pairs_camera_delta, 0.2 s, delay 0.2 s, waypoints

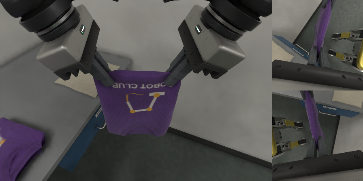R 73 -28 280, -37 53 76, -2 -82 57, 7. L -60 -27 277, 37 52 77, 2 82 -57, 7. Base. Head 0 49. Camera 1302, 0 -66 -75

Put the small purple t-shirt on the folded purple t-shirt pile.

R: position x=+0 y=+0 z=+0 rotation rx=+0.0 ry=+0.1 rz=+0.0 grip=-2 | L: position x=+1 y=+0 z=+0 grip=-2 | base forward=+16 left=+3 turn_left=+19.6 | head pan=-0.1 tilt=-0.1
